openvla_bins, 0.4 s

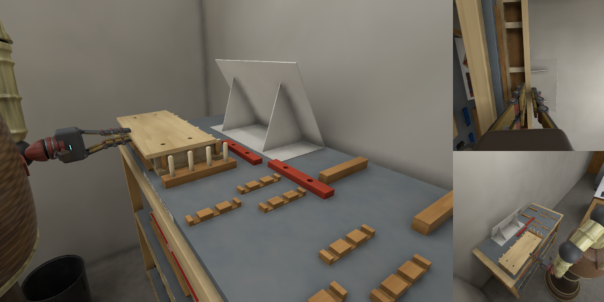R -321 -51 778, 85 -22 47, -3 -92 -38, 12. Base. Camera 321, -3 -92 -38

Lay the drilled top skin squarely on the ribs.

135 127 131 128 128 128 0 128 128 128
